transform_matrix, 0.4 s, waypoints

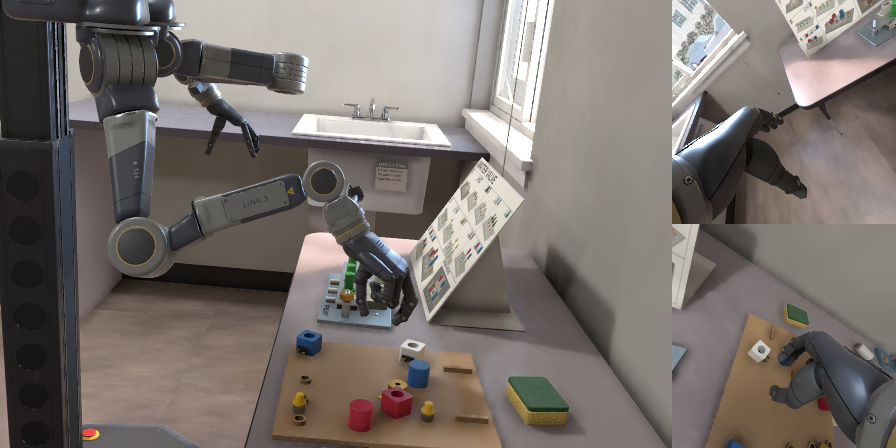R 524 -344 101, 0 0 -100, 91 -41 -1, 40, tips 15 19 124, 24 74 125, 6 75 125, -10 40 66, -22 39 60. L 244 438 206, 0 0 -100, -100 0 0, 96, tips 15 12 123, 21 -106 124, 4 -106 125, -13 -107 122, -28 -104 102. Base. Camera 305 -1387 556, 12 95 -28, 99 -10 8
right matrix: 0.414 0.910 -0.004 0.524 0.910 -0.414 0.004 -0.344 0.002 -0.006 -1.000 0.101; gripper: 0.040; thumb: 0.015 0.019 0.124; index: 0.024 0.074 0.125; middle: 0.006 0.075 0.125; ring: -0.010 0.040 0.066; little: -0.022 0.039 0.060
left matrix: 0.000 -1.000 -0.002 0.244 -1.000 0.000 0.000 0.438 0.000 0.002 -1.000 0.206; gripper: 0.096; thumb: 0.015 0.012 0.123; index: 0.021 -0.106 0.124; middle: 0.004 -0.106 0.125; ring: -0.013 -0.107 0.122; little: -0.028 -0.104 0.102
base: 0.000 0.000 0.000

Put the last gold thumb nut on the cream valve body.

right matrix: 0.409 0.913 0.004 0.538 0.913 -0.409 0.001 -0.426 0.002 0.003 -1.000 0.075; gripper: 0.039; thumb: 0.015 0.018 0.124
left matrix: 0.000 -1.000 -0.002 0.245 -1.000 0.000 0.003 0.438 -0.003 0.002 -1.000 0.205
